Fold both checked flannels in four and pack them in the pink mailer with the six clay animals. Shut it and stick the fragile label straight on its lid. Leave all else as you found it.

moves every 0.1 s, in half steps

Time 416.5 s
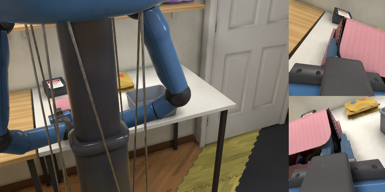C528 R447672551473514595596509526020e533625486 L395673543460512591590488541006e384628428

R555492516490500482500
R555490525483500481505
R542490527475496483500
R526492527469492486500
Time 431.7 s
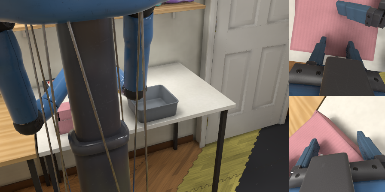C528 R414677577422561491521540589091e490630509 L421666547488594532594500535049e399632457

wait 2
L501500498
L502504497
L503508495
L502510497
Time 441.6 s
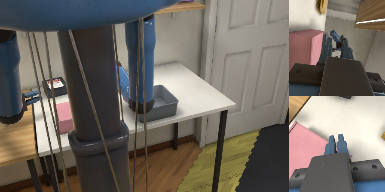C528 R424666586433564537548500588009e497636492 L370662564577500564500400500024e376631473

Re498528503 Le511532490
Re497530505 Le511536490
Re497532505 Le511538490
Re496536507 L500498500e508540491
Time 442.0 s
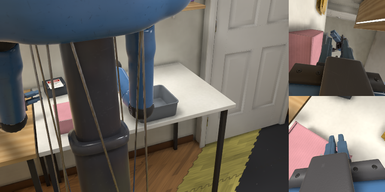C528 R424666586433564537548500588009e496643493 L370662564577500564500400500024e378639471

Re495538509 Le508542491
R500498500e497540510 Le508544491
Re496540511 Le507544492
Re495540513 Le506544494
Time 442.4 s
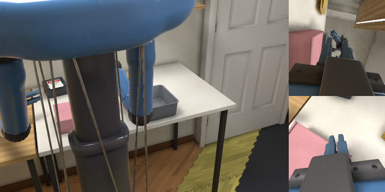C528 R424666586433564537548500588009e495652495 L370662564577500564500400500024e380648470

Re495540513 Le505542496
Re494540515 Le505542496
Re493540517 Le502542497
Re493540517 Le501542498
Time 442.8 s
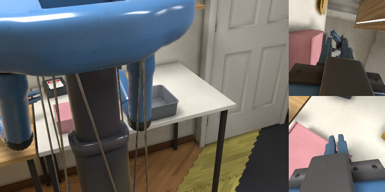C528 R424666586433564537548500588009e494661498 L370662564577500564500400500024e380658469

Re492538518 Le501542498
Re492538518 Le500540500
Re491538520 Le500540500
Re490538522 Le499540502
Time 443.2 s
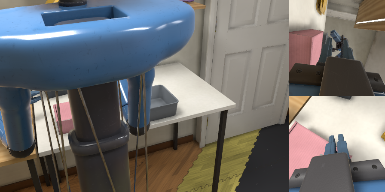C528 R424666586433564537548500588009e492669502 L370662564577500564500400500024e380667469

Re490538522 Le499540502
R500500500e489536523 Le498540503
Re490532522 L500500500e498536503
Re492526518 Le498528503
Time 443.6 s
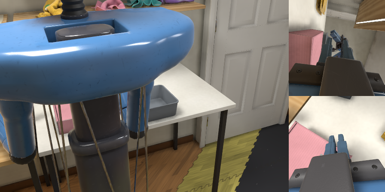C528 R424666586433564537548500588009e490677507 L370662564577500564500400500024e380675470

Re494520515 Le498522503
Re495518513 Le499520502
R500500500e496514511 Le499518502
R500502500e496512507
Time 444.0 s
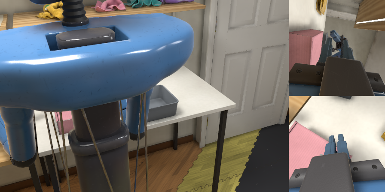C528 R424666586433564537548500588009e489681510 L370662564577500564500400500024e379680470

Re497508505 L500502500
hold
hold
hold
hold
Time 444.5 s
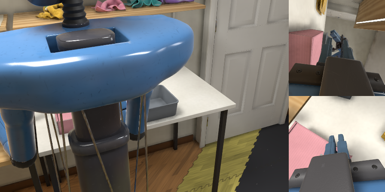C528 R424666586433564537548500588009e488682511 L370662564577500564500400500024e379681470

L494508518
L488516540
L481526561
L477532575500498500500
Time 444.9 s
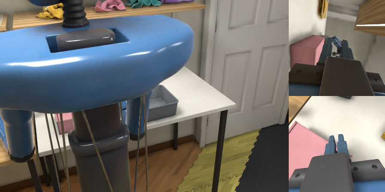C528 R424666586433564537548500588009e488682511 L367666575577500564500400500024e375679476

L480532581
L485532581
L487530582
L487530582
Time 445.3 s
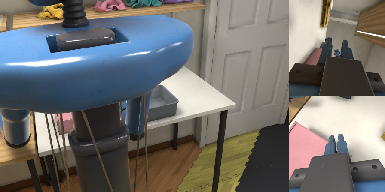C528 R424666586433564537548500588009e488682511 L364673593577499564499400499024e368671489

L491528576
L493526568
L495520555
L496514542
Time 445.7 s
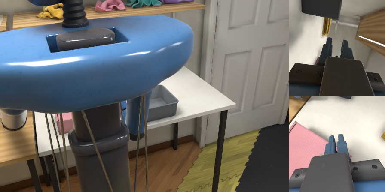C528 R424666586433564537548500588009e488682511 L362679607577499564499400499024e361659504

L499508522
L499502506
hold
hold
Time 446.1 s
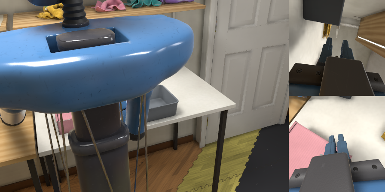C528 R424666586433564537548500588009e488682511 L362679608576500565500400500024e360656507

hold
hold
L506500506499500502497
L514500513
L522500518500500500500
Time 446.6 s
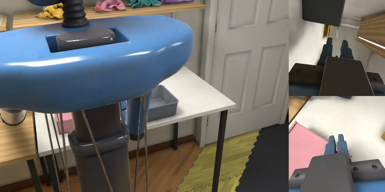C528 R424666586433564537548500588009e488682511 L363679610576500565500400500021e360655508

L525500521500500500497
L528500523
L525498524
L525500521
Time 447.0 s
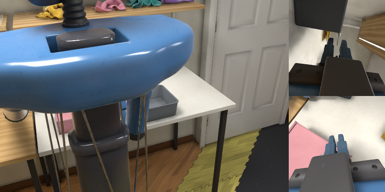C528 R424666586433564537548500588009e488682511 L369679615576500565500400500018e362653512

L522500518500500500497
L517498515
L514498513
L508500507
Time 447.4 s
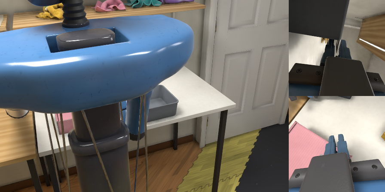C528 R424666586433564537548500588009e488682511 L373679618576500564500400500015e363650515

hold
hold
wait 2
L500500500500500500494
hold
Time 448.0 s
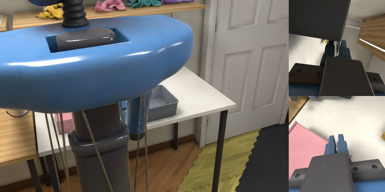C528 R424666586433564537548500588009e488682511 L374680619576500565500400500015e363650515

hold
hold
hold
L501498498500500500497
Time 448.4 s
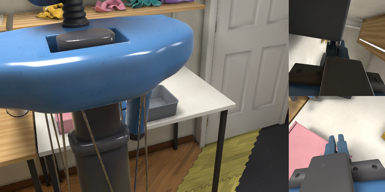C528 R424666586433564537548500588009e488682511 L374679619576500564500400500005e363650515

hold
hold
hold
L501500498500500500497
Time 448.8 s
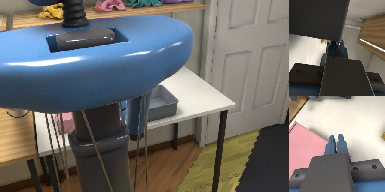C528 R424666586433564537548500588009e488682511 L374679619576500565500400500004e364650515

hold
hold
L501498498498500499500
L501494498495500497500
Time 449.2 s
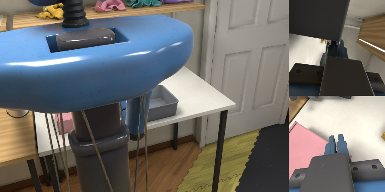C528 R424666587433564537548500588009e488682511 L374679619576501565500400501004e364651515

L501490498493500496500
L502488497493500496500
L500488496493500496500
L500488496495500497500
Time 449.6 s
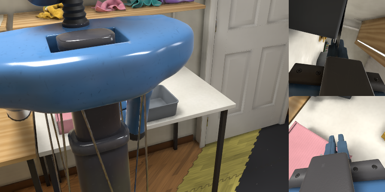C528 R424666586433564537548500588009e488682511 L374677618576502564497400507004e365653513

L502488497495500497500
L503490495
L503490495497500498500
L503492495
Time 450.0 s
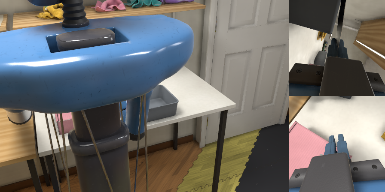C528 R424666586433564537548500588009e488682511 L374675617576503564495401510004e366656510

L504492493498500499500
L505490491498500499500
L505492491498500499500
L505492491
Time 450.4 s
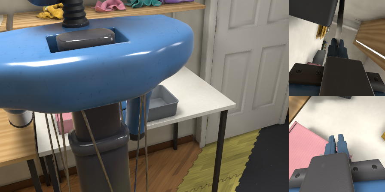C528 R424666586433564537548500588009e488682511 L375673615576503565495401511004e367659508

L505492491499500497500
L503494490
L503494490498500499500
L504494493
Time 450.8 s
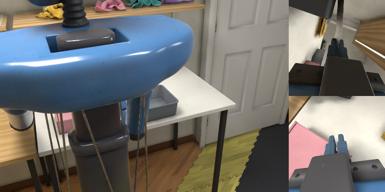C528 R424666586433564537548500588009e488682511 L376672614576503565494401512004e368661506

L502496497
L501498498
hold
hold
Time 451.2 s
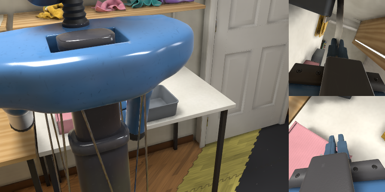C528 R424666586433564537548500588009e488682511 L376671613576503565494401512004e369662505

L502482497
L504466489502502501500
L509460480
L514458471502504501500
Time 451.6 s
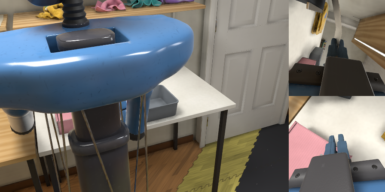C528 R424666586433564537548500588009e488682511 L378665610577503564495401512004e370664503

L520464461504504500500
L523472453504504500500
L527478446504506500500
L530480441506506501500
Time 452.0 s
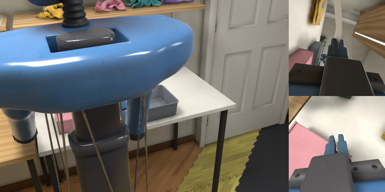C528 R424666586433564537548500588009e488682511 L383658599579502561496400509004e373670495

L532486438504504500500
L532492438503504502500
L530496441503506502500
L529498443
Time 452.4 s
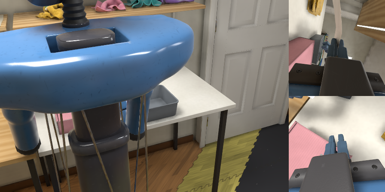C528 R424666586433564537548500588009e488682511 L390657586581502559498400506004e379677485

L529498443503504499500
L529500443504504500500
L529500443
L529500443502504501500
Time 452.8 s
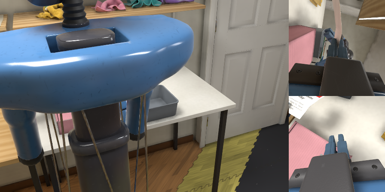C528 R424666586433564537548500588009e488682511 L396657573582501558498400505004e384681474

L529500443502504501500
L528502444503504499500
L529502443504504500500
L527504442
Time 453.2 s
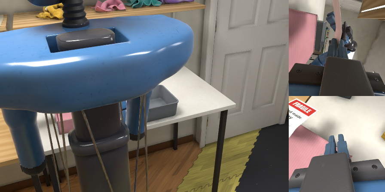C528 R424666586433564537548500588009e488682511 L403657560583500556499400502004e390684463

L527504442502502501500
L529504443502504501500
L527504446502504501500
L521506452
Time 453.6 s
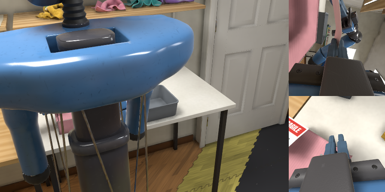C528 R424666586433564537548500588009e488682511 L409659548584501555500400501004e396685452

L518506462503502499500
L514504471
L506502485502502501500
L502500497
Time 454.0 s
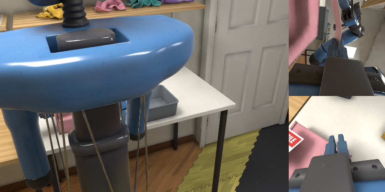C528 R425666586433564537548500588009e488682511 L411659543584500554500400500004e400685446

hold
hold
L498510499
L498520499
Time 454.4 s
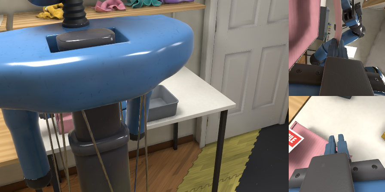C528 R424666586433564537548500588009e488682511 L411661543585500553500400500004e400685446

L497528501500498500500
L496534502
L499534502
L500530500
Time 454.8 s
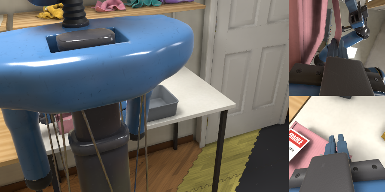C528 R424666586433564537548500588009e488682511 L410668543584500554500400500004e401684445

L501524498496498500500
L500518500490498497500
L500514500484500495500
L500510500481502493500
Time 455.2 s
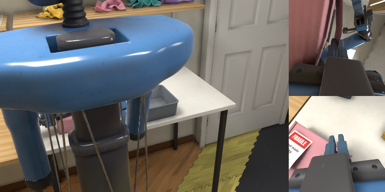C528 R424666586433564537548500588009e488682511 L410672543584502554497400509004e402684444

L500506500477500491500
L500504500476500490500
L501502498477500491500
L501500498481500493500
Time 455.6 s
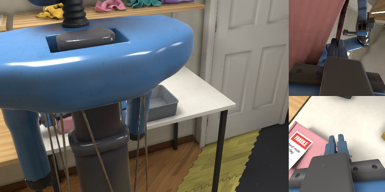C528 R424666586433564537548500588009e488682511 L410673543584506554490404526004e401684444

L501500498486500496500
L500500500490500497500
L500498500495500497500
hold
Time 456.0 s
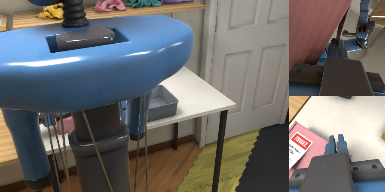C528 R424666586433564537548500588009e488682511 L410673543584507553488406532004e401684444

hold
hold
R486500485498494496500
R469502470496488491500
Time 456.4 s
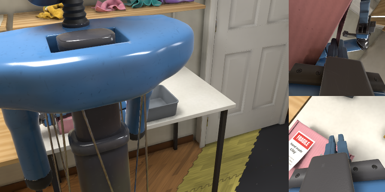C528 R422666584433566534545500589009e488682511 L411673543584507553488406532004e401684444

R454506457495480485500
R445512447492476482500
R443514446492474482500
R443518446493474484500
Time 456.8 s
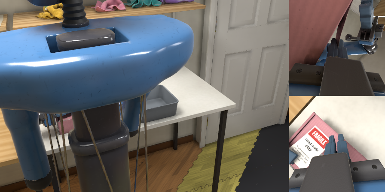C528 R410669573438576519529499596009e481680514 L410673543584507553488406532004e401684444

R449520452495476485500
R457522459495478488500
R466522466498484492500
R475518476499488495500
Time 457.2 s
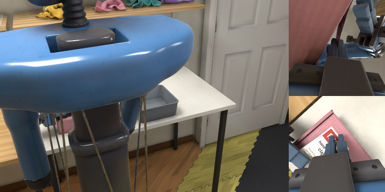C528 R401674564442581508515500599009e476679515 L410673543584507553488406532004e401684444

R486510487
hold
R501500498500500500500
hold
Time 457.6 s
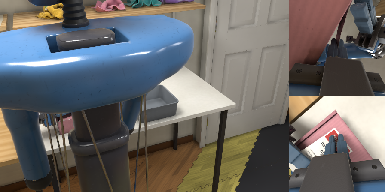C528 R400675563443582507513500599009e475679514 L410673543584507553488406532004e401684444

R500500500
R500502500
R500506500
R500508500
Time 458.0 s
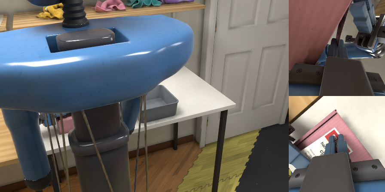C528 R400676563443582507513500599009e476679514 L410673543584507553488406532004e401684444

R500508500
R500508500
R500508500
R500508500
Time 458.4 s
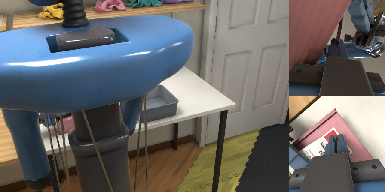C528 R400677563443581507513500599009e476679513 L410673543584507553488406532004e401684444

R500510500
R500500500500500500500 L500500500
hold
hold
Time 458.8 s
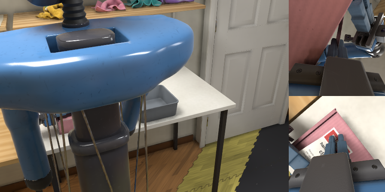C528 R400677563442581507513500599009e476679513 L410673543584507553488406532004e401684444

hold
hold
hold
R500504500499500497500
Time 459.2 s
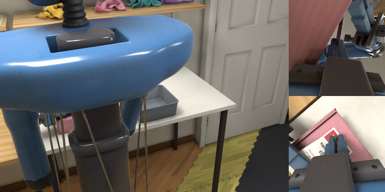C528 R400677563443582507513500599009e476679513 L410673543584507553488406532004e401684444

R500506500
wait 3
L500500500500500500510
L500500500500500500507
hold
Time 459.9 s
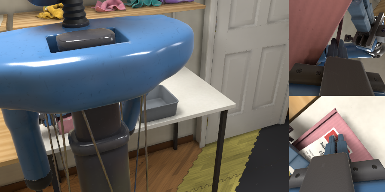C528 R400677563443582507513500599009e476679514 L410673543584507553488406532008e401684444

hold
hold
hold
hold
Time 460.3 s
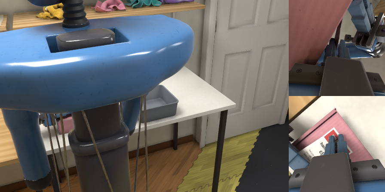C528 R400677563443582507513500599009e476679514 L410673543584507553488406532011e401684444

hold
hold
L500496496
L503494490
L506492482
